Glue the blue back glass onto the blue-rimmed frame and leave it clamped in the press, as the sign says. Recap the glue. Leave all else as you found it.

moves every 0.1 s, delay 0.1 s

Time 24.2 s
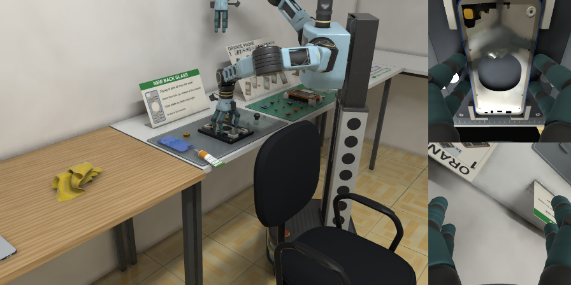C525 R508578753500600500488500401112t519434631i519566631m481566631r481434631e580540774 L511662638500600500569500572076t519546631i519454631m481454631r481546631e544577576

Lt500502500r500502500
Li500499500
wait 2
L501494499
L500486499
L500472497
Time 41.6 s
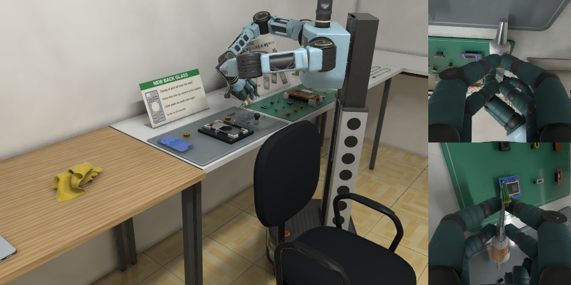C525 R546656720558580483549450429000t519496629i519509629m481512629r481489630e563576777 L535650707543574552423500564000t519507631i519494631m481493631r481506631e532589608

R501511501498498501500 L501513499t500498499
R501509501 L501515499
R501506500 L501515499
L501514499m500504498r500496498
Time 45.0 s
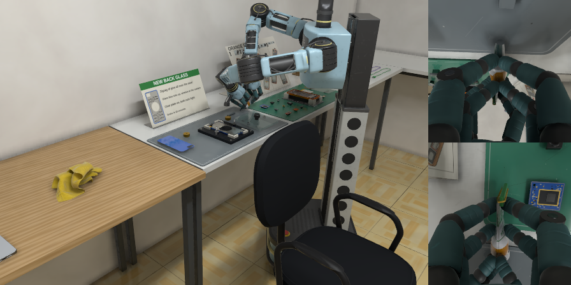C525 R547659720506592538578520440000t519495629i519508629m481512629r481488630e554564760 L534660707542574552423500563000t517506630i519492631m481493631r481505631e532593610

R502499497518491520500
R502500497518491520500
R502500497517491519500
R501500497512493515500
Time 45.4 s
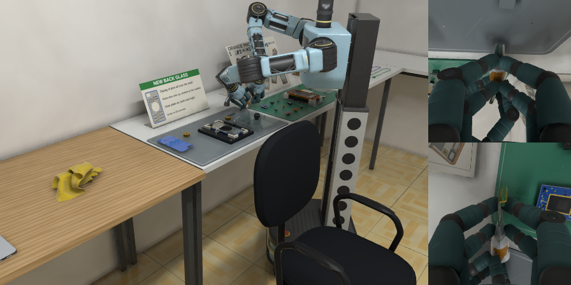C525 R547659720486584553576543452000t519495629i519508629m481512629r481488630e551562750 L534660707542574552423500563000t517506630i519492631m481493631r481505631e532593610

hold
hold
hold
Ri500477486m500476487r500528483
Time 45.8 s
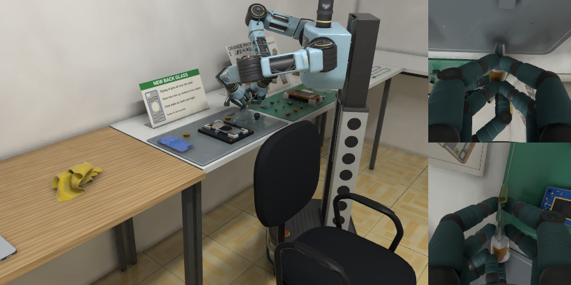C525 R547659720475577559573554460000t519495629i519508629m481512629r481488630e549563740 L534660707542574552423500563000t517506630i519492631m481493631r481505631e532593610

hold
Rt500512494i500480488m500479489r500525485 L502509500
Rt500509496i500484491m500483492r500521488 L501504498t502495499i500511496
Rt500507497i500487493m500486493r500518490 L499498496500501500500
Rt500506498i500489495m500488495r500516492 L494488491503504503500
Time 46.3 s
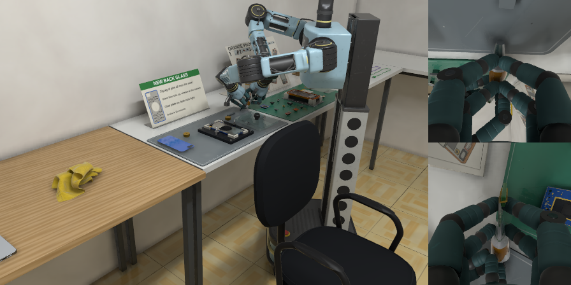C525 R547659720475577559573555460000t519495629i519509629m481512629r481488630e549563740 L534660707542574552423500563000t517506630i519492631m481493631r481505631e532593609

Rt500505498i500491496m500490496r500514493 L490478486507509507500
Rt500504498i500492496m500490496r500513493 L487472480515518515500t501498499i500507497m500505498r500495498
R502498500i500493496m500491496r500512494 L487472477522527522500t500503500i500499499m500499499r500502499
R502493500t500503499i500493497r500511495 L487476475527534528500t500505500i500495500m500495500r500506500
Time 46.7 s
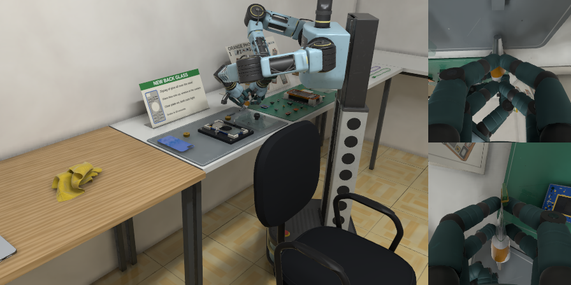C525 R546659719475577559574554460000t519495630i519509630m481514630r481488630e549563740 L531655703542574553428491569000t518506631i519494631m481493631r481506631e532592605

R501488500e503489504 L486478474530537531500t500506500i500493500m500494500r500507500
R498482498497499500500i500493497r500510496e507483508 L484480474531538533500
R495480495493497499500m500491497e510480516 L485480474532538535500t500505500i500495500m500495500r500505500
R492481491488495499500i500494498r500509496e512482528 L485481474532538537500
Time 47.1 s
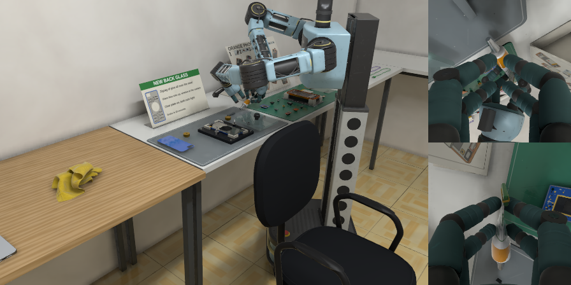C525 R546656719475577558574554459000t519495630i519510630m481515630r481489630e550560741 L527648696540570559464452580008t518512631i519488631m481488631r481512631e535594595

R489484488483494498500e514486536 L485480474531537539500t500503500i500496500m500496500r500504500
R486486486480493498500 L485481474531536540500
R484488485478492498500 L485481474531535540500t500503500i500496500m500497500r500504500
R484489485477492498500t500502499 L486481474531535541500
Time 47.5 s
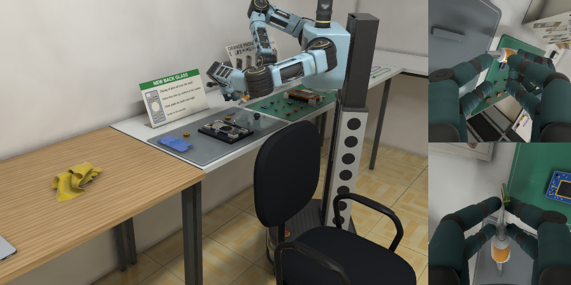C525 R543650715474587542577545455000t519495630i519510630m481515630r481488630e555555753 L521641687538563567525423558016t518516631i519484631m481484631r481516631e540599584

R484489484477491499500 L487482473531534542500t500503500i500497500m500497500r500503500
R483489484476491499500 L488483472530533543500
R484490484476491499500 L489485470530531544500t500503500i500497500m500496500r500503500
R483490484476491498500 L490486469529530545500i500497500e516507481
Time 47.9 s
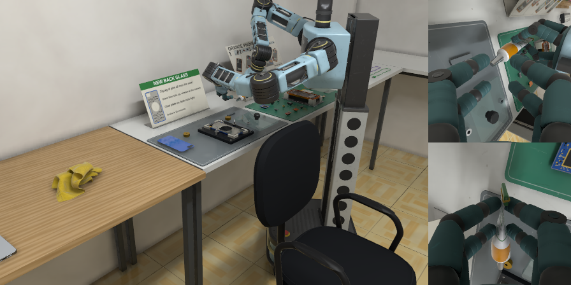C525 R538648710473594520582534453000t519494630i519510630m481515630r481488630e559555763 L517636680537558573567429522022t518519631i519481631m481481631r481519631e544601580

R483490484477491498500 L491488469529529545500t500503500i500497500m500497500r500503500e516507482
R483490484477492498500 L493490472527527543500
R483490485477492499500 L495492477524524538500
R483490485476492499500 L499497488518518528500i500499500
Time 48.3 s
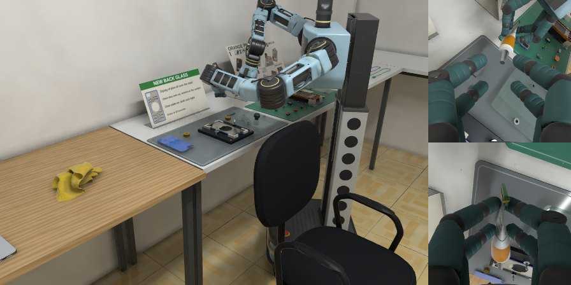C525 R533645705474596494587520454000t519494630i519510630m481515630r481488630e565558774 L514632671535551579592467480028t518522631i519478631m481478631r481522631e549604573

R483491485476492499500e514517522 L502501498
R484492487478492499500 L503503504505505508500
R486492488481493499500t500503499 L502502504502502503500
R491494492487496500500
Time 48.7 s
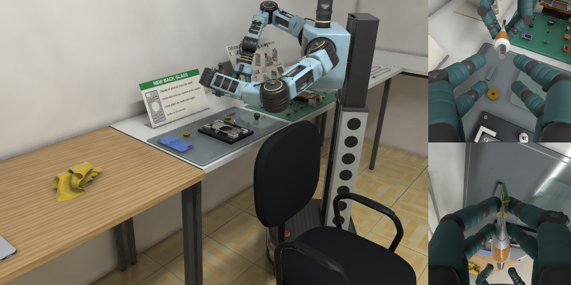C525 R527642699478591466591507459000t519494630i519510630m481515630r481488630e570565782 L514631669535547581593495463030t518523631i519477631m481477631r481523631e551606572

hold
hold
hold
R501500500
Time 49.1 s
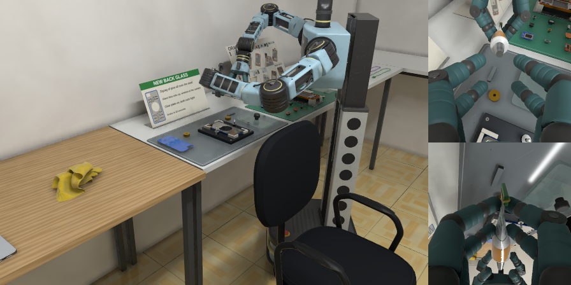C525 R525641697479588458592504461000t519495630i519510630m481515630r481488630e571566783 L514632669535547581592495462030t518523631i519477631m481477631r481523631e551606573

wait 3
R502500500
R503501500
hold
R503501500
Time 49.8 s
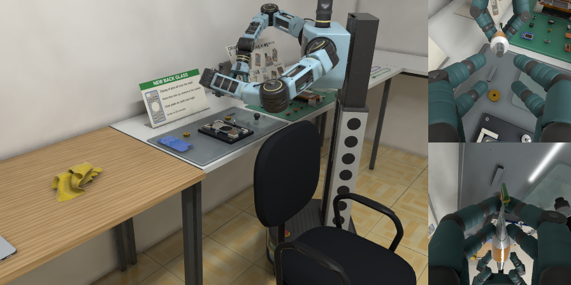C525 R525641697479588458592504461000t519495630i519510630m481515630r481488630e571566783 L514632669536547581592495462030t518523631i519477631m481477631r481523631e551606573

Rr500509497
hold
hold
R501499500 L503501504i500502500m500501500r500498500
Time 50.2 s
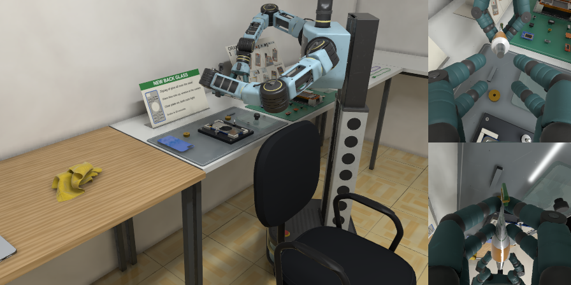C525 R525641697479588458592504461000t519495630i519510630m481515630r481488630e571567783 L514632669536547581592495462030t518523631i519477631m481477631r481523631e551606573

L506504508499500501500t500496499i500507498m500506498r500493498
L508507513499499501500t500499500i500502500m500501500r500498500
L509509516499499501500t500496499i500506498m500506498r500494498
L509509515t500501501i500500501m500499501r500501501
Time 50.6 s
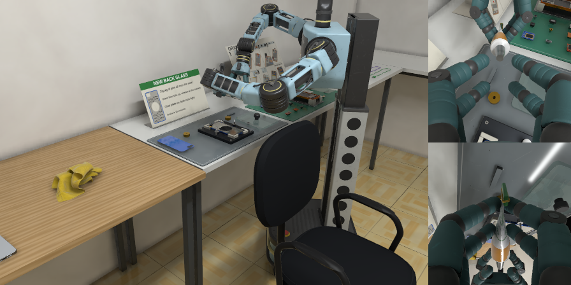C525 R525641697479588458592504461000t519495630i519510630m481515630r481488630e571567783 L515633672535548581593495463023t518521630i519481630m481480630r481519630e551607573

L508507513t500497500i500505499m500504499r500495499
Ri501495498 L505504509t500498501i500500501m500500501r500500501
L503502505t500498500i500503500m500503500r500497500
Li500498501m500500501r500502501
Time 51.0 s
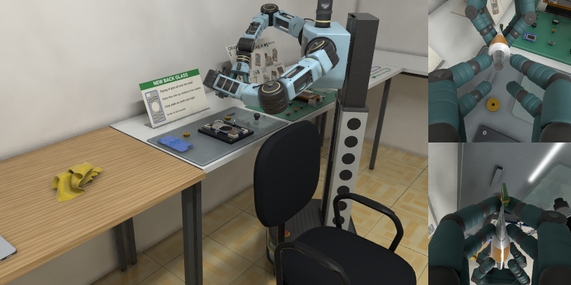C525 R525641697479588458592504461000t519495630i519510630m481515630r481488630e571566783 L517635675534548581593496463019t518518631i519483630m481482630r481517630e550608574

Lt500497499i500504499m500503499r500496499
Lt500496501i500504501m500503501r500497501
Lt500496501
Lt500496501i500499501m500503501r500497501
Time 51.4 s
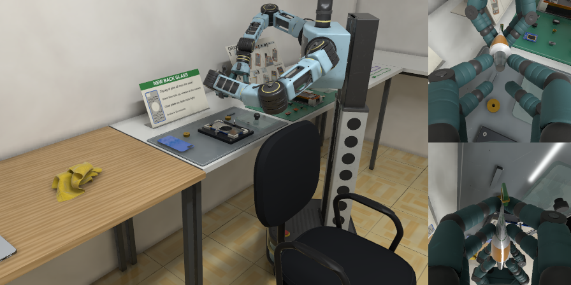C525 R525641697479588458592504461000t519495630i519510630m481515630r481488630e571567783 L517636676534548581593496463014t518515631i519486631m481485631r481514631e550608575

Lt500501499m500504500r500495500
Lt500501499i500499499m500505500r500495500
Rr501509496 Lm500505500r500495500
Lm500505500r500495500
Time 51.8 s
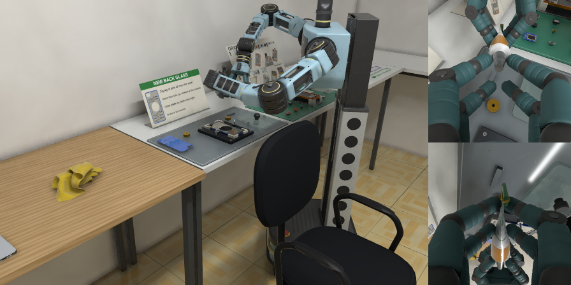C525 R525641697479588458592504461000t519495630i519510630m481515630r481488630e571567783 L517636675534548581593496463015t518515631i519484631m481489631r481510631e550608575

Lm500505500r500495500
Lm500503500r500498500
Lt500496499i500507498m500505497r500494497
Lt500496500i500504500m500503499r500498499
Lt500500501i500499500m500501499
Ri501495498 Lt500498499i500505498m500506498r500493497
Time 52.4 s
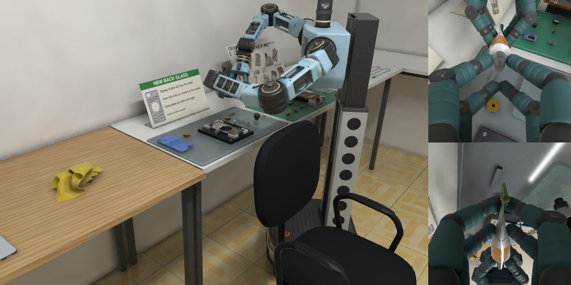C525 R525641697479588458592504461000t519495630i519510630m481515630r481488630e571567783 L517636676534548581593496463013t518514631i519485631m481493631r481506631e550608575

Ri501495498 Lt500494497i500511495m500512495r500488494
Ri501495498m501491496r501509496 Lt500491496i500515494m500516493r500484492
Ri501495498m501491496r501509496 Lt500492497i500513495m500515493
Ri501495498r501509496 Li500513495
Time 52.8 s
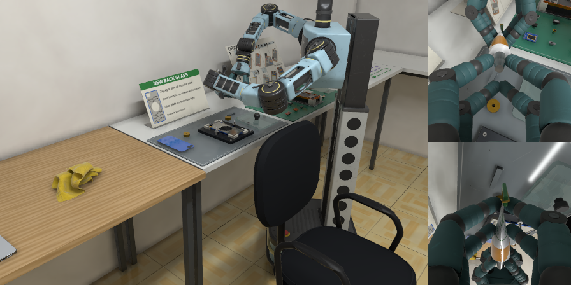C525 R525641697479588458592504461000t519495630i519510630m481515630r481488630e571566783 L517636676534548581593496463011t518513630i519487630m481494631r481505631e550608575

Ri501495498r501509496
Ri501495498r501509496
Ri501495498r501509496
Ri501495498m501491497r501509496
Ri501495498m501491497r501509496
Ri501495498m501491497r501509496
Ri501495498r501509496
Ri501495498m501491496r501509496
Ri501495498m501491496r501509496 L502499499498497496500
Ri501495498m501491496r501509496 L503499499495493489500
Ri501495498m501491497r501509496 L506498498489484473500
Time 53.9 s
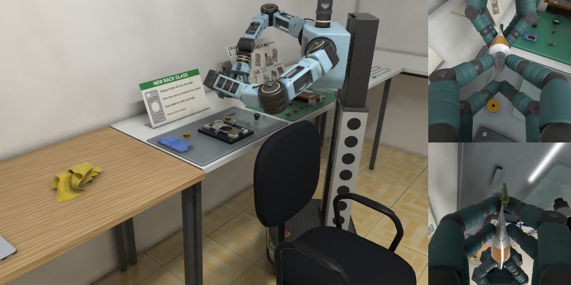C525 R525641697479588458592504461000t519495630i519510630m481515630r481488630e571566783 L517636676534548581593494464011t518513630i519487630m481494631r481505631e550608574

Ri501495498m501491497r501509496 L509497498483475459500
Ri501495498m501491497r501509496 L511495498478469447500
Ri501495498m501491497r501509496 L511493499475465442500e499483492
Ri501495498r501509496 L510492500475464439500e498482493
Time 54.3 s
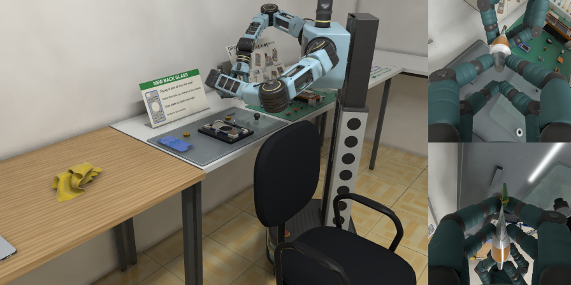C525 R525641697479588458592504461000t519495630i519510630m481515630r481488630e571567783 L519635675534548581587452492011t518513630i519487630m481494631r481505631e551605572

Ri501495498r501509496 L508491501474463438500e497480494
Ri501495498m501491496r501509496 L507490502474463438500
Ri501495498m501491496r501509496 L505489504474463438500
Ri501495498r501509496 L503489505474463439500
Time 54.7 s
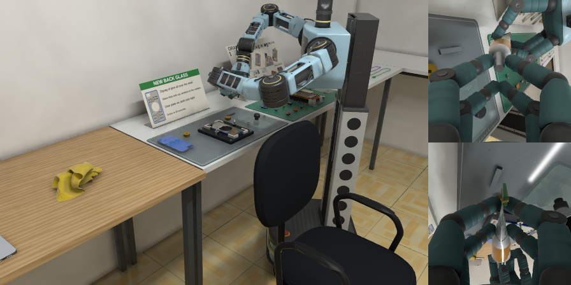C525 R525641697479588458592504461000t519495630i519510630m481515630r481488630e571567783 L521633675534548581545416531011t518513630i519487630m481494631r481505631e550600571

Rt499504498i501495498m501491497r501509496 L500489506474463439500
Ri501495498m501491497r501509496 L498490506475463439500
Ri501495498m501491497r501509496 L496491506475463438500
Ri501495498m501491497r501509496 L494492506475463438500e490483508
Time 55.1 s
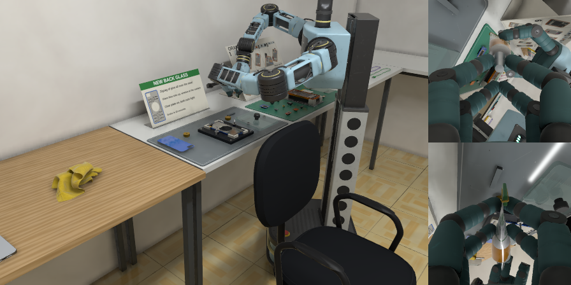C525 R525641697479588458592504461000t518495630i519510630m481515630r481488630e571567783 L521629677534548581463428559011t518513630i519487630m481494631r481505631e548594572

Rt500503499i501495498m501491497r501509496 L493494506474463438500e490480508
Ri501495498m501491497r501509496 L492495505474464439500
L491497505474463439500
L490499504474463439500
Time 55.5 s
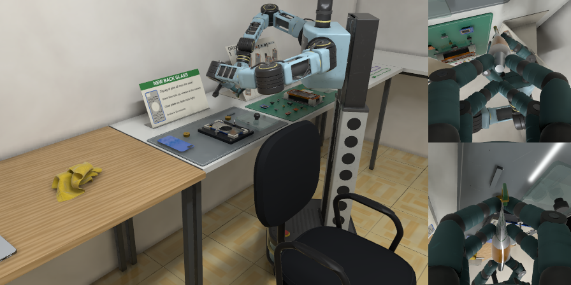C525 R525641697479588458592504461000t518495630i519510630m481515630r481488630e571567783 L519628679534548581416477550011t518513630i519487630m481494631r481505631e545590573

L490502503474463438500
L490504501474463438500
L490506499474463439500
Re499500499 L492507498474463439500e493484510
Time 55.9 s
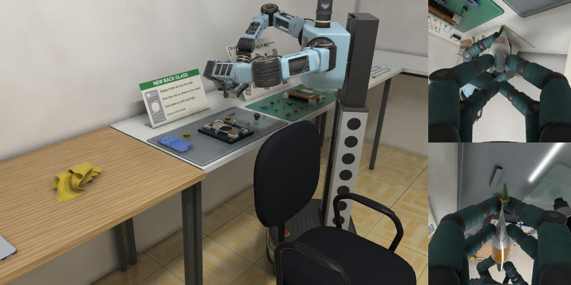C525 R525641697479588458592504461000t518495630i519510630m481515630r481488630e571567783 L516628680534548581411545511011t518513630i519487630m481494631r481505631e543586576

L493508497474463439500
L495509496474463439500
L497509495474463439500
L499509493474463439500
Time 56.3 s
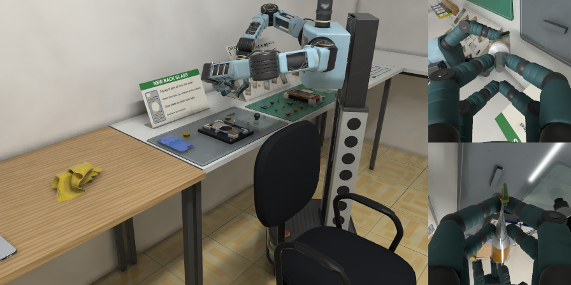C525 R525641697479588458592504461000t518495630i519510630m481515630r481488630e571566783 L513631679534548581469587461011t518513630i519487630m481494631r481505631e541580579

L502509493474463438500
L504508492474463438500
L507507492474463438500
L508506492474463439500e500480505
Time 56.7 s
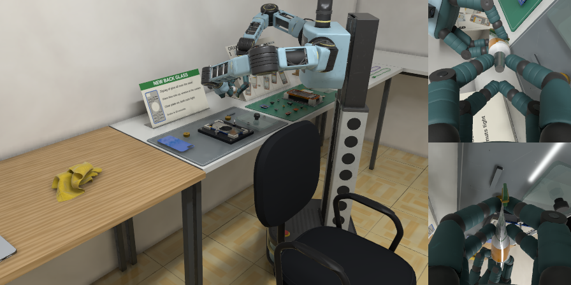C525 R525641697479588458592504461000t518495630i519510630m481515630r481488630e571566783 L513633677534548581533574441011t518513630i519487630m481494631r481505631e541577580

L509504493476465442500e500479506
L507502494482474457500
L504500495489485474500
hold
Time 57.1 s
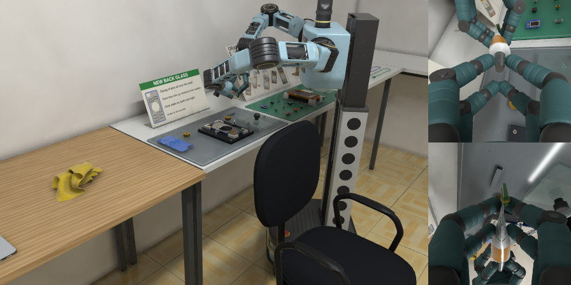C525 R525641697479588458592504461000t518495630i519510630m481515630r481488630e571567783 L516635675534548581586518453010t518513630i519487630m481494631r481505631e541570581

hold
L501499499
hold
hold
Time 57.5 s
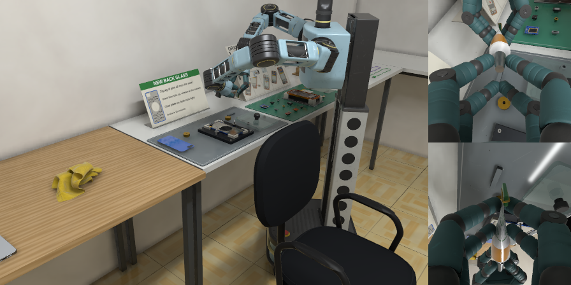C525 R525641697479588458592504461000t518495630i519510630m481515630r481488630e571567783 L516635674534548580589511455010t518513630i519487630m481494631r481505631e541569581

hold
hold
L499497496
L497494490
L493488481
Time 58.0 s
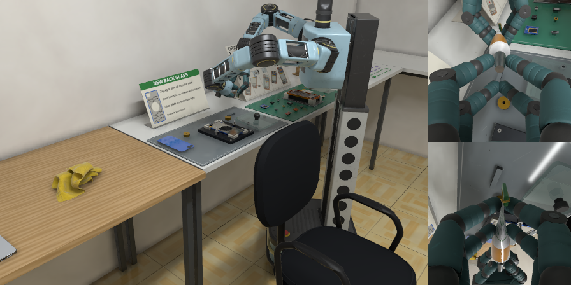C525 R525641697479588458592504461000t518495630i519510630m481515630r481488630e571567783 L515634674535548580589511455010t518513630i519487630m481494631r481505631e541569581

Rt501504498 L488483473
L480477468
R501499499499500499500 L471473465
R501498494496505496500 L461469465
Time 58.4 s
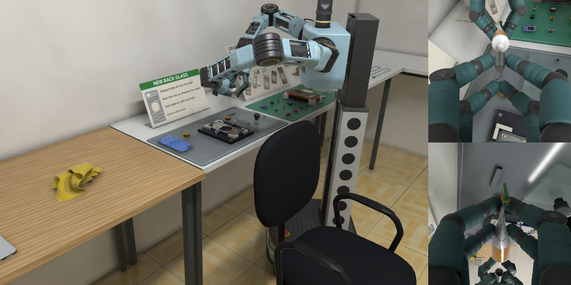C525 R525641697479588458592504461000t519495630i519510630m481515630r481488630e571567783 L511629666534548581589511455010t518513630i519487630m481494631r481505631e544568578

R500496487493511492500 L454467464
R499492476487521486500 L451465464
R498489467481529481500 L450465464
R498487460477535476500e486504488 L453467466
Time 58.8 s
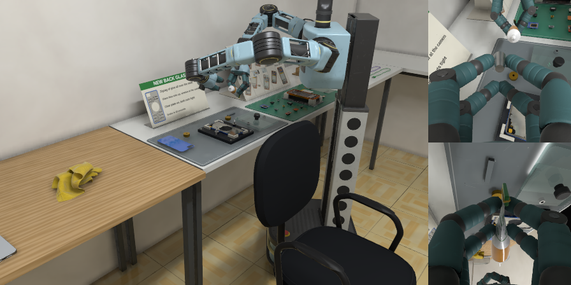C525 R525639691481586452584488446000t519495630i519510630m481515630r481488630e569568782 L495618654535548580589511455010t518513630i519487630m481494631r481505631e543567580

R498486457475537474500e485504486 L458470470
R498486455475538471500e484502485 L467476477500499500500
R498486455475537469500e483504483 L478483484
R498486455475536467500 L488489491
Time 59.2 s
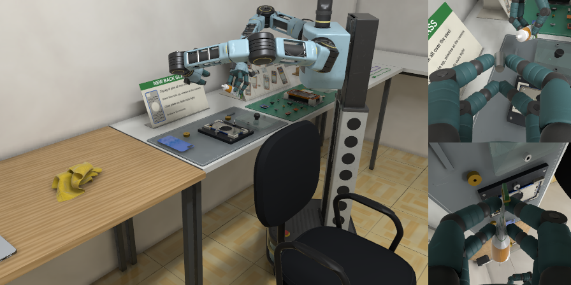C525 R524636679483578440555457428000t519495630i519511630m481515630r481488630e566568778 L484611646534548580589511455010t518513630i519487630m481494631r481505631e539568585

R498486455474535466500 L495495496
R498487455475533465500
R498488455475531463500i500494498
R498490454475529461500e482512477
